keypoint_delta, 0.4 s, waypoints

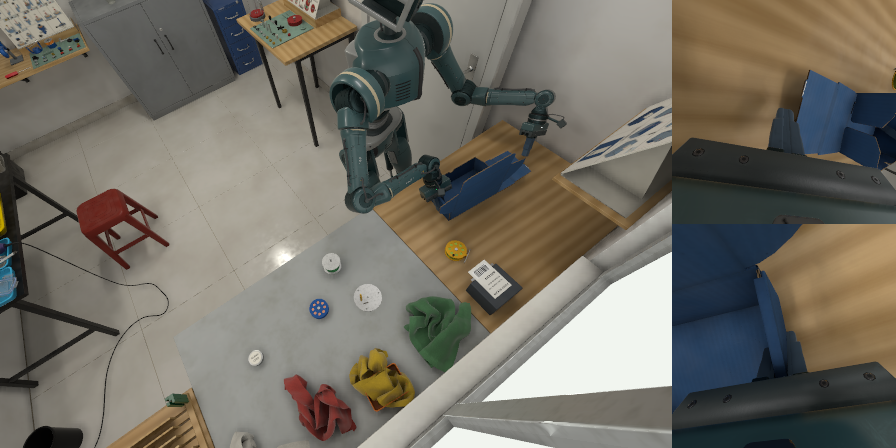R 298 1091 699, 30 90 -31, -89 14 -43, 9. L 662 1041 903, -15 85 -51, -81 -40 -43, 0. Base. Camera 1116, -9 86 51, 99 11 0

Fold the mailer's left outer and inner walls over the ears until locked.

R500500500496501498505500502 L502543487473484490471489488 B500500500
